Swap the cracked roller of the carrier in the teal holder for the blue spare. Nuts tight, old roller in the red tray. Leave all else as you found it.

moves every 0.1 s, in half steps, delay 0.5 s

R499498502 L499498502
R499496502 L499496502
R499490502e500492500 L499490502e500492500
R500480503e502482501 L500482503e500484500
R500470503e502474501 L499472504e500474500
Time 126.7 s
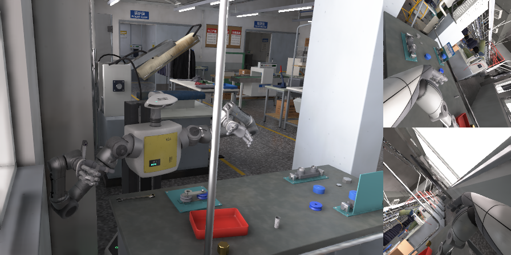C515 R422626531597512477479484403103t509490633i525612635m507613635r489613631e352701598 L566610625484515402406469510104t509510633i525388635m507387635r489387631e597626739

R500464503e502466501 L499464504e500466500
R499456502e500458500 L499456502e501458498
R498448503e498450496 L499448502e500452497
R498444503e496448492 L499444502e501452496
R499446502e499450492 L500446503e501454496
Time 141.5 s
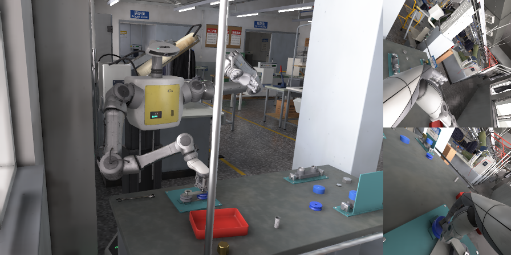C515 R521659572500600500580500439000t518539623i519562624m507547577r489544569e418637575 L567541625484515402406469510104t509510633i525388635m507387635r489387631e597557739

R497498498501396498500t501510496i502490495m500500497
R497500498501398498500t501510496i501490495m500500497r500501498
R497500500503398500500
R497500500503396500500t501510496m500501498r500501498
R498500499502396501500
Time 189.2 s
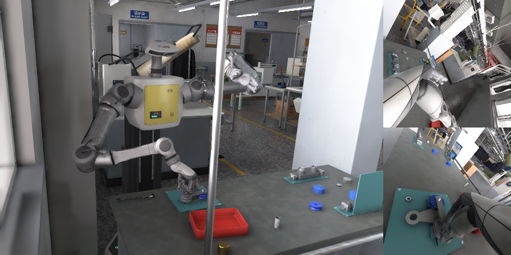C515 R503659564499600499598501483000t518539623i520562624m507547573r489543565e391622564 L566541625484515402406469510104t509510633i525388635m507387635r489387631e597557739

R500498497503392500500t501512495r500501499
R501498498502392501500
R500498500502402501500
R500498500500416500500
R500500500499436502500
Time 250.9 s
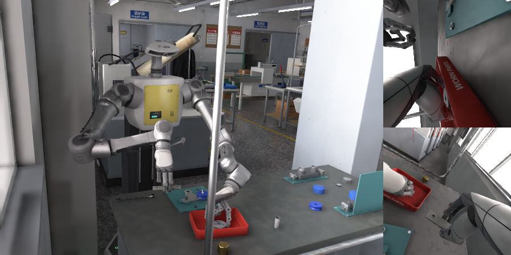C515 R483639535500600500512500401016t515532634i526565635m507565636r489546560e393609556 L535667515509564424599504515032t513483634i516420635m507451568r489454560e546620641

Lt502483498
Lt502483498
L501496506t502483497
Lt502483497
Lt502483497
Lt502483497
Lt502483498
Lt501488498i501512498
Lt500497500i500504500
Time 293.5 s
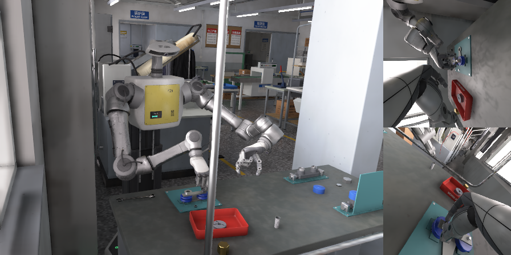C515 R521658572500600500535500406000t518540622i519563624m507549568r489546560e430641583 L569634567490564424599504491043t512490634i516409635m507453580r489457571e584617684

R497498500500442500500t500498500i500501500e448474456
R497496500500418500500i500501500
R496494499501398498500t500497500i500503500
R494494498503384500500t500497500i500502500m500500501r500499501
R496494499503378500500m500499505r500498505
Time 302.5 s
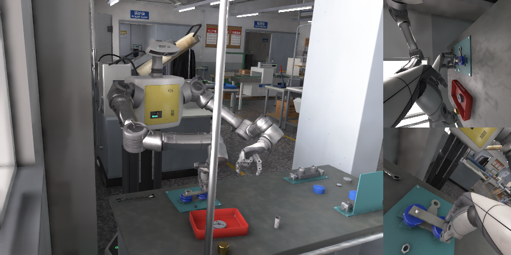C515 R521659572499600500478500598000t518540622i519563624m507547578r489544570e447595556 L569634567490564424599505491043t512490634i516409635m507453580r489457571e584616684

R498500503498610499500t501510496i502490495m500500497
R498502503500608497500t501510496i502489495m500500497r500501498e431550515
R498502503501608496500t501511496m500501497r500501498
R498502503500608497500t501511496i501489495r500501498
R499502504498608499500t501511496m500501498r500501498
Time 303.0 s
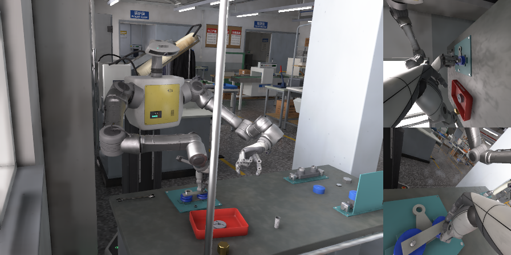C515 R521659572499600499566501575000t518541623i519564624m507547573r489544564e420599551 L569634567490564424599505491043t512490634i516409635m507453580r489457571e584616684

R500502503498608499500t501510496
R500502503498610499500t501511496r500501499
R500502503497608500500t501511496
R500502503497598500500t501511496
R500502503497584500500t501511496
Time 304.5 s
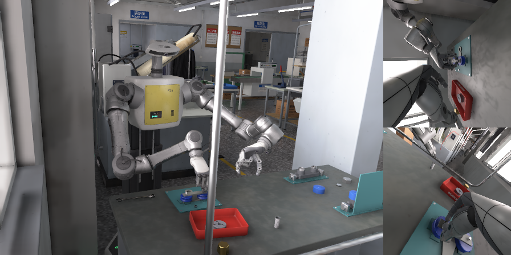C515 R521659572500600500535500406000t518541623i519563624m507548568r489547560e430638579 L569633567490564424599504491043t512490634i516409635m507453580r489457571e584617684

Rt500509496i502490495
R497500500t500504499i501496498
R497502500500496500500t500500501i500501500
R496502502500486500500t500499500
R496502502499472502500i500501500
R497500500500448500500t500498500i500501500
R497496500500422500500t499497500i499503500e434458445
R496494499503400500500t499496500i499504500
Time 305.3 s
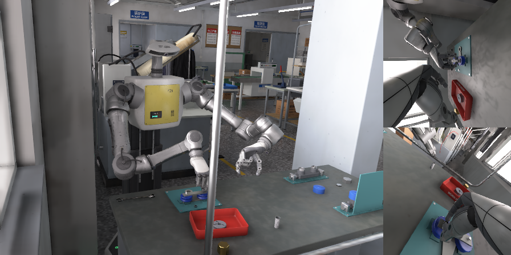C515 R521659572500600500536500407000t518541623i519564624m507548568r489547560e430638579 L569633567490564424599504491043t512490634i516409635m507453580r489457571e584617684

R496494499503386500500m500500501r500499501
R497492498504378498500i500499500m500499506r500498505
R497494498504376498500m500498508r500499506
R498494499504380498500m500499508r500499506
R500494500504386498500t500500499m500500503r500499506
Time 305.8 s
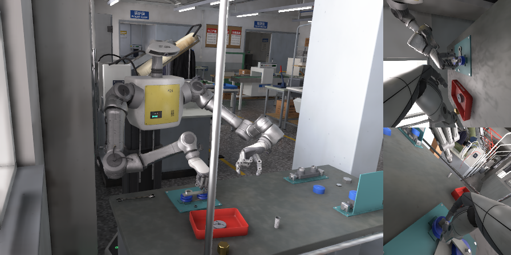C515 R521659572499600499579501439004t517537623i518567624m507548568r489547560e417630569 L569634567490564424599505491043t512490634i516409635m507453580r489457571e584617684

R500494500504388498500m500500502
R499492502504384498500m500500502r500499503
R499492502503380500500
R502494501503378500500m500500502
R502496501503384502500m499501502
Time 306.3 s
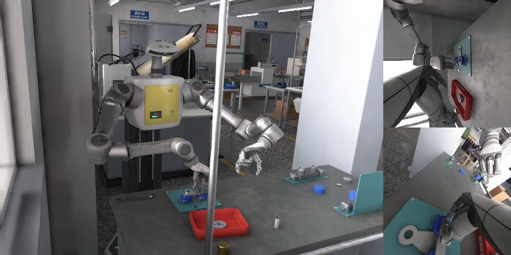C515 R521659572499600499591502541005t517536623i518567624m507547577r489544568e412603552 L569634567490564424599504491043t512490634i516409635m507453580r489457571e584617684

R500498503503394502500
R499498502500414503500
R499500502499438502500
R498500503499464502500
hold
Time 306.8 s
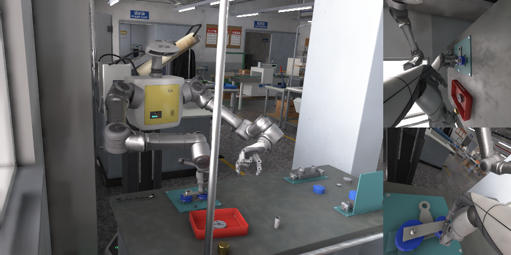C515 R521659571501600500510500599004t517536622i518567624m507547579r489543571e436594552 L569634567490564424599504491043t512490634i516409635m507453580r489457571e584617684

R497498500499496502500
hold
hold
R499500502500502500500t500503500i500496499
Rt501504500i501494499
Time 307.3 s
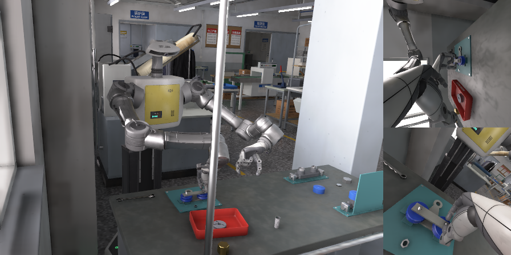C515 R521659572501600500463500593005t517536622i518567624m506547580r489543571e449593556 L569634567490564424599504491043t512490634i516409635m507453580r489457571e584617684

R499498502500502500500t501504500i501494500
R497498500500504500500t501504500i501495500
R497498500500516500500t500501500i500499499
R497500500500530500500t500504499i500496497m500500499r500500499
R496500502500550500500t500504498i500495497m500500497r500500497e461506485
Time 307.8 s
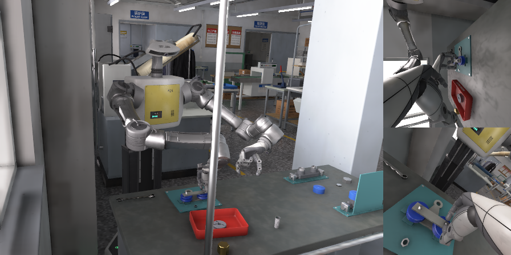C515 R521659572500600500463500593001t518538622i519564624m506547580r489543571e450593557 L569634567490564424599505491043t512490634i516409635m507453580r489457571e584617684

R496500502498570499500m500500496
R496500502500590497500r500500497
R494498501500602497500t500505499m500500497r500501497
R494498501501608498500i501495498m500500497e398512482
R496500502501610498500t500506498i501494497m500500497r500501498
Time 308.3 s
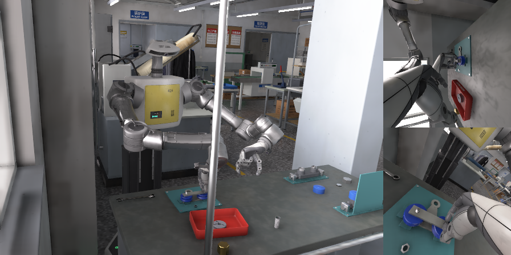C515 R521659572499600500478500598000t518539622i519563624m506547579r489543571e447594556 L569634567490564424599505491043t512490634i516409635m507453580r489457571e584617684

R496500502500608497500t500507498i501493497m500500497r500501498
R498500503500608497500t501508497i502492496m500500497r500501497
R498500503500608497500t501509497i502491496m500501497e450576530
R498500503500608497500t501510496i502490495r500501497
R499502504500608497500
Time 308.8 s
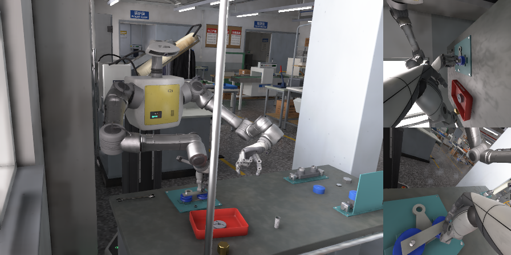C515 R521659572499600499567501575000t518539622i519563624m507547573r489544566e421596550 L569633567490564424599505491043t512490634i516409635m507453580r489457571e584617684

R499502504498608499500t501510496m500500498
R499502504498610499500
R500502503497608500500
R500502503497598500500
R500500503497584500500
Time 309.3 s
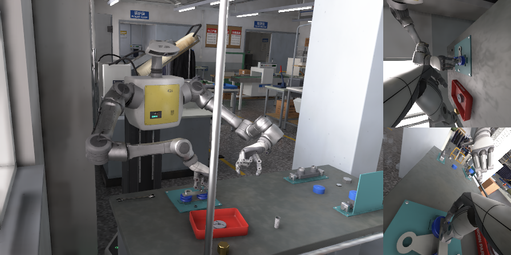C515 R521659572499600501599501488000t518540622i519563624m507548570r489546561e409614557 L569633567490564424599504491043t512490634i516409635m507453580r489457571e584617684

R500500503497564500500
R500502503499542502500e545514527
R499500502499522502500
hold
hold
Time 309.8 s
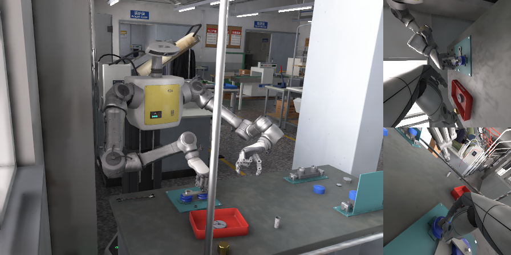C515 R521659572501600501553501415000t518540622i519563624m507548568r489546561e424634573 L569634567490564424599504491043t512490634i516409635m507453580r489457571e584617684

R499500502499498502500t501507498i501493497r500500499
R499500502499494502500t500502499i500497499r500500499
R499500502500484500500t500499500i500501500r500500501
R497500500500468500500r500500501
R496498502500442500500t500499500i500502500
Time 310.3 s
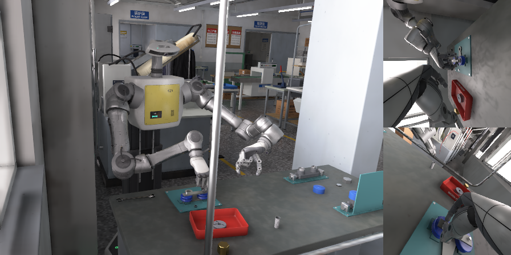C515 R521659572500600500535500406000t518540622i519563624m507548568r489546561e430636577 L569634567490564424599504491043t512490634i516409635m507453580r489457571e584617684

R494496501501418498500t500498500e430454444
R496494499503396500500t500498500i500502500
R496494499503384500500t500498500m500500501
R497492498501378498500
R497494498504376498500t500499500m500499506r500498505
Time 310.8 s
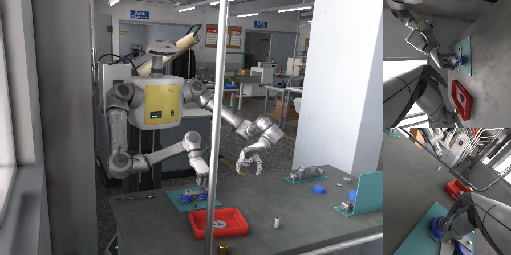C515 R521659572499600500550500414001t518539622i519564624m507548568r489546561e427634575 L569634567490564424599505491043t512490634i516409635m507453580r489457571e584617684

R498494499504380498500t500499500i499500500m500500506r500499506
R500494500504386498500m500500507r500499506
R500494500504390498500m500500505r500499504
R500492500503388500500m500500502r500499503
R499494502504384501500m500500502r500499502
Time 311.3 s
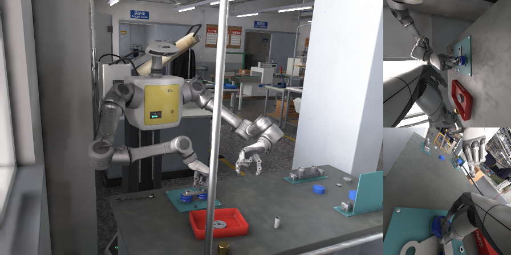C515 R521659572498600499600502505004t517536622i519566624m507548570r489545562e410611555 L569633567490564424599504491043t512490634i516409635m507453580r489457571e584617684

R500494503504380501500m500500502r500500502
R500496503503384500500
R500498503502396501500m500500502r500500501
R499500502500418503500
R499500502500440503500
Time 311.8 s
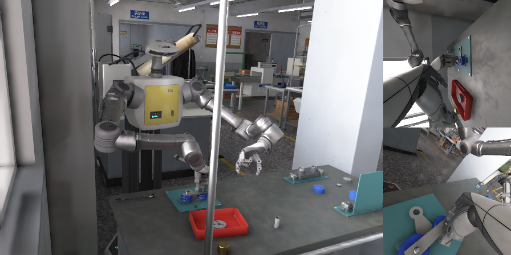C515 R521659571500600499548501588005t517536622i518566624m507547577r489544570e426593549 L569634567490564424599504491043t512490634i516409635m507453580r489457571e584617684

R497500500499466502500
R497498500499486502500
R497498500
hold
hold
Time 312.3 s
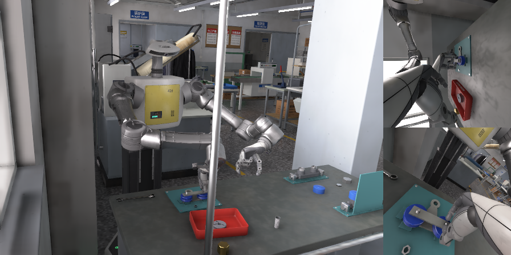C515 R521659572501600501469499595004t517536622i518566624m507547580r489544571e448592555 L569634567490564424599504491043t512490634i516409635m507453580r489457571e584617684

Rt500503500i500496500
R499498502t501504500i501495500
R498498503500502500500t501505500i501495500
R498498503500504500500t501505500i500500499
R499498502500512500500t500501500i500498499
R497498500500522500500t500504498i500495497m500500499r500500499e489498494
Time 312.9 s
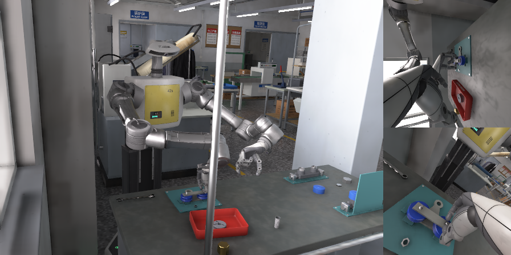C515 R521659572500600500463500593004t517536622i518566624m507547580r489544571e450592556 L569634567490564424599505491043t512490634i516409635m507453580r489457571e584617684

R496498502498542499500t500504498i501494498m500500497r500500497
R496500502498562499500m500500496
R496500502500582500500t500505498i501494497r500500497
R496500502501598498500t501507498i501493498m500500497r500500497e410510477
R496500502500606497500t501508497i501493497m500500497r500500497
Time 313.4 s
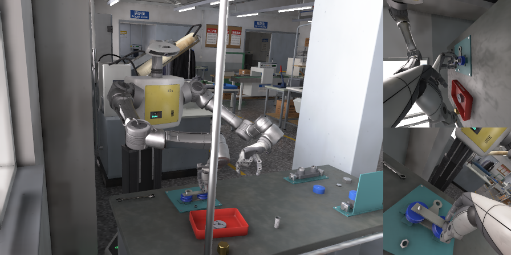C515 R521659572500600500469500595000t518540622i519563624m507547580r489544571e448592556 L569634567490564424599505491043t512490634i516409635m507453580r489457571e584617684

R496500502498608499500t500508497i501492497m500500497r500500497
R496500502500608500500t501509497m500500497r500501497
R497500500500608497500t501510496i502491495m500500497
R496500502500608497500t501510496m500500497r500501498e435564519
R498500503500608497500
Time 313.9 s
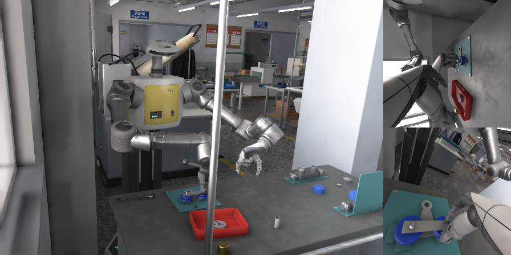C515 R521659572499600499526501597000t518539622i519562624m507547575r489544567e433593551 L569634567490564424599505491043t512490634i516409635m507453580r489457571e584617684

R499500504500608497500t501510496m500501498r500501498
R500500503497608498500
R500500503497608498500
R500500503496608499500t501510496m500501499r500501499
R500500503497602500500
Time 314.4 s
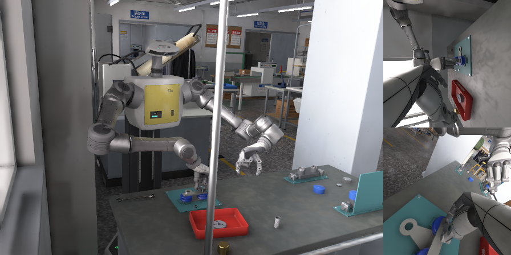C515 R521659572498600500597502524000t518539622i519562624m507547570r489545563e410604552 L569634567490564424599505491043t512490634i516409635m507453580r489457571e584617684

R500500503497592500500
R499500504497572500500
R498500503498550503500e551520532
R499500502499530502500
hold
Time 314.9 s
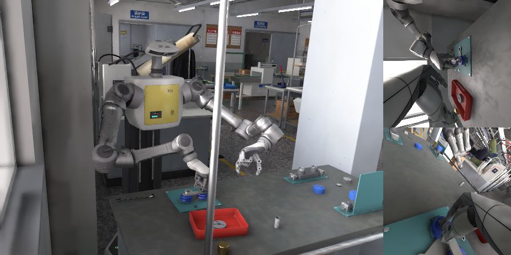C515 R521659572500600501575500434000t518539622i519562624m507549568r489546561e419627567 L569633567490564424599504491043t512490634i516409635m507453580r489457571e584617684

hold
R499500502499500502500t501509496i501491496
Rt500505498i500496498
R499500502500496500500t500500501i501500500
R497500500500484500500t500499500i500501500
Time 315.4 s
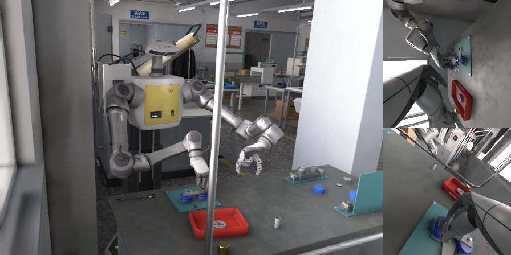C515 R521659572501600501535500406000t518539622i519562624m507549568r489546560e429633574 L569634567490564424599504491043t512490634i516409635m507453580r489457571e584616684

R497500500500470500500
R497498500500446500500t500498500i500502500
R496496499500424500500t500498500i500502500e437454447
R496494499500404500500t500498500i500502500
R496494499503392500500t500498500m500499505r500498505
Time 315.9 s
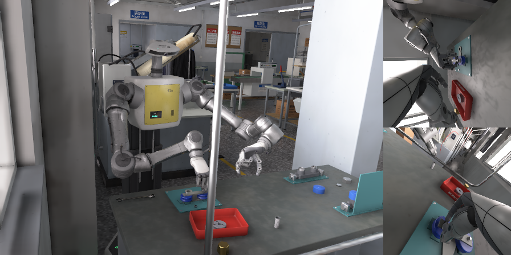C515 R521659572500600500537500407000t518539622i520563624m507549568r489546560e428633574 L569634567490564424599505491043t512490634i516409635m507453580r489457571e584616684

R496494499504386498500i499501500m500498508
R497494498504386498500m500498508r500499506
R498494499504390498500m500500506r500499506
R498494499504394498500m500499503r500499505
R498498499503402500500m500500502
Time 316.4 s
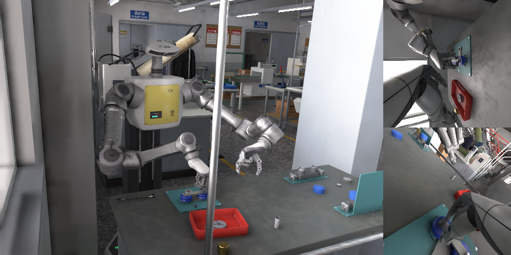C515 R521659572499600499579500439004t517537622i519565624m507549568r489546560e417624564 L569634567490564424599505491043t512490634i516409635m507453580r489457571e584617684

R498498499503410500500m500500502r500500502
R499498502503430500500r500500501
R498500503503452500500i500499500
R498500503503472500500
hold
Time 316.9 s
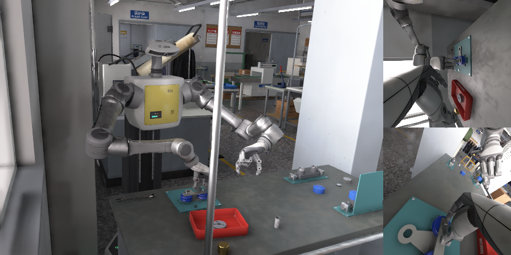C515 R521659572499600499591501542004t517536622i518566624m507546578r489544570e414594549 L569634567490564424599504491043t512490634i516409635m507453580r489457571e584617684

hold
hold
hold
R499498502500502500500t500501500i500499500
Rt501504500i501495500
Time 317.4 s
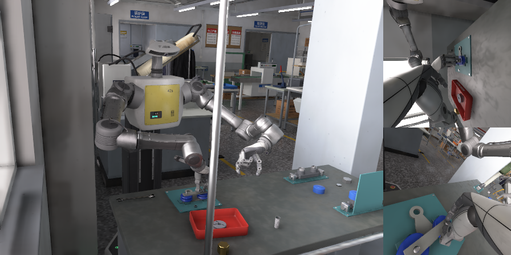C515 R521659572500600500561500579004t517536622i518566624m507547580r489544571e422591548 L569634567490564424599504491043t512490634i516409635m507453580r489457571e584617684

R499500502500502500500t501505500
R498500503500506500500t501505500i500499500
R498498503500514500500t500501500i500499499
R498498503499526502500t500504499i500495498r500500499
R499500502497546500500t500504498i501493497m500500497r500500497
R499500502498564499500t500505498i501494498
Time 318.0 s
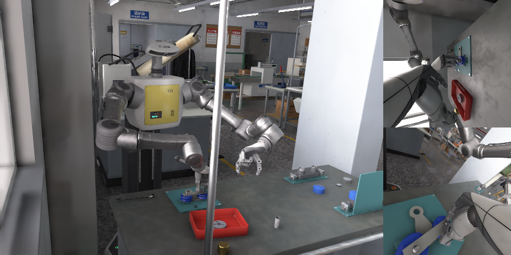C515 R521659572500600500562500578002t517537622i519565624m507547580r489544571e422591548 L569634567490564424599504491043t512490634i516409635m507453580r489457571e584617684

R496500502498580499500m500500497r500500497
R496500502500590500500m500500497r500501497
R498500503500596497500t500506498i501493497m500500497
R500502503500598497500t500507498m500500497r500501497
R500502503498598499500t500508497i501492496m500500497r500501497
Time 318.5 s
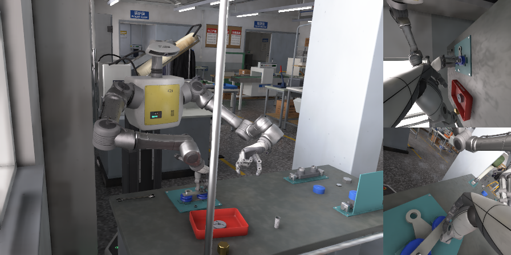C515 R521659572499600500576501564000t518539622i519563624m507547579r489544570e418591548 L569634567490564424599505491043t512490634i516409635m507453580r489457571e584617684

R500502503497598500500
R500502503497598500500t501509497i502490496m500501497r500501498
R500502503497596500500t501510497i502490495r500501498
R500502503497586500500t501510497m500501497r500501498
R500502503497576500500t501510497
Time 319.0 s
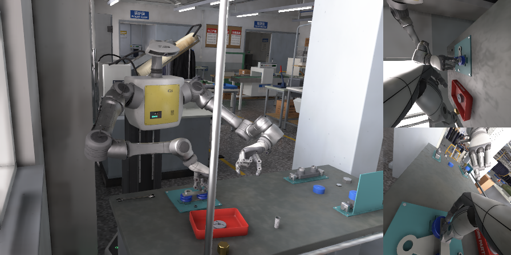C515 R521659572500600501598501482000t518539622i519563624m507547573r489545565e411612556 L569633567490564424599504491043t512490634i516409635m507453580r489457571e584617684

R499502502499556502500t501510496
R499502502499538502500t501510496r500500499
R499502502499520502500t501510496
Rt501510497
Rt501510497
